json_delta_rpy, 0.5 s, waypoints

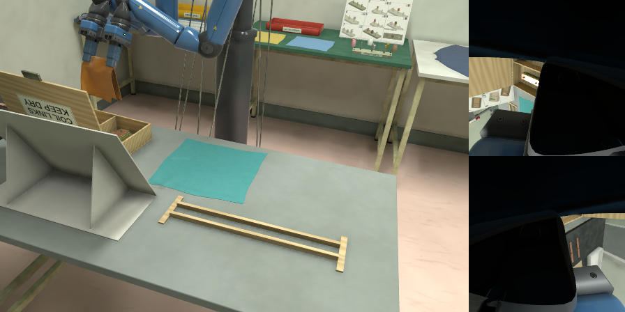R 454 -180 216, 45 15 -88, 83 29 48, 4. L 421 -80 216, 45 16 -88, -83 -29 -48, 4. Base. Camera 1127 1146 672, -64 -57 -51, -69 72 5

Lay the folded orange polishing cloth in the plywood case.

{"right": {"position": {"x": 140.7, "y": 46.9, "z": -125.2}, "rotation": {"roll": 0.6, "pitch": -1.7, "yaw": 1.6}, "grip": 0.00}, "left": {"position": {"x": 137.7, "y": 46.2, "z": -124.4}, "rotation": {"roll": 0.5, "pitch": -1.7, "yaw": 1.4}, "grip": 0.06}}
